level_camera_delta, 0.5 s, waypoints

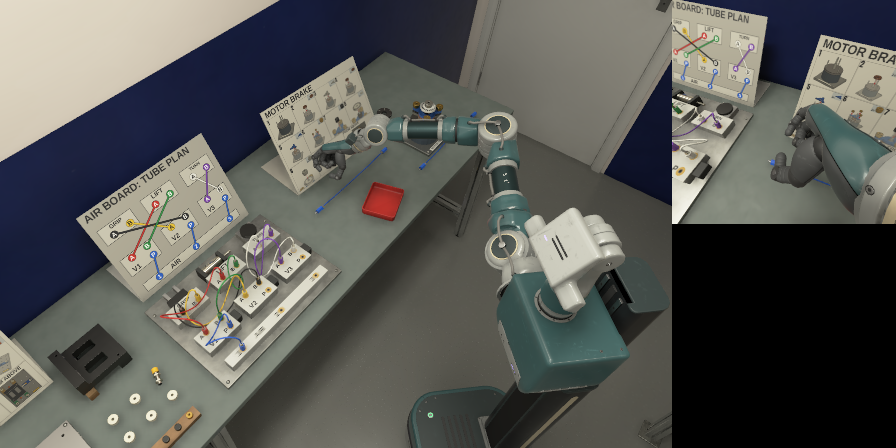R -32 1114 1058, -31 86 -39, -79 0 62, 17, tips 17 24 107, 17 69 108, 6 44 75, -10 40 66, -22 39 60. Base. Camera 2100, 0 79 62, 100 0 0

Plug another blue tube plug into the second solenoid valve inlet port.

R492632499501500500501t500500500i500500500m500500500l500500500 B500500500
